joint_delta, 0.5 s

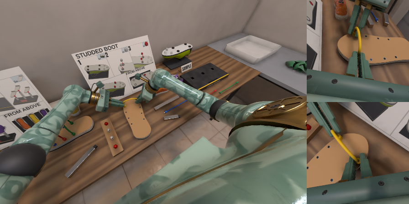R joints 32 36 -28 104 83 -85 4, 522 -177 843, 34 51 -79, 80 -60 -5, 12. L joints 69 -2 -62 35 134 -90 -65, 537 -87 853, -31 -77 -55, -93 37 0, 5. Torso joints 300. Base. Camera 144 -41 1328, 52 -33 -79, -54 -84 0

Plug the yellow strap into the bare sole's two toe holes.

R500499500497500501498518 L500499501496501498498525 B500500500
